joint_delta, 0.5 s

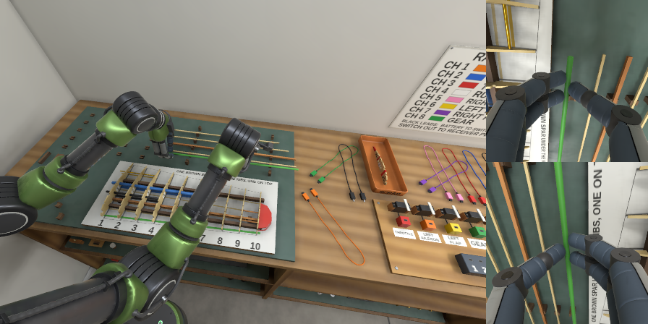R joints 16 20 99 21 -75 156, 651 -332 87, 15 3 -99, -97 -20 -15, 2, tips 0 -10 145, 12 9 147, -12 9 147. L joints -36 31 85 -29 -85 -139, 603 -86 87, 1 0 -100, 98 20 1, 2, tips 0 10 145, 12 -9 148, -12 -9 146. Torso joints 619. Base. Camera 224 -458 650, 59 17 -79, 33 -94 4

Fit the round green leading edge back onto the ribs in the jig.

R525306749544479493498t500505498i500497499m500495498 L411326765415410520498t500495498i500506497m500503499 B500500500
